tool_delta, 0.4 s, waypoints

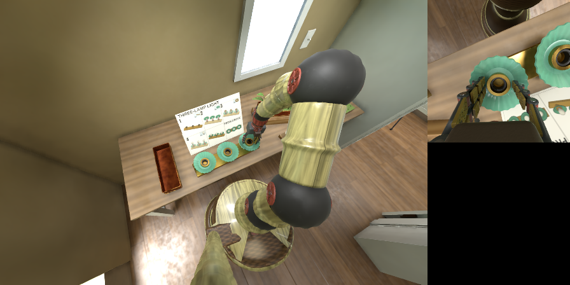R 233 804 448, 0 100 1, -100 0 -9, 64. Base. Camera 901, 0 88 47, 100 0 0

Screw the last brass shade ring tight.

R500500500500500428500 B500500500
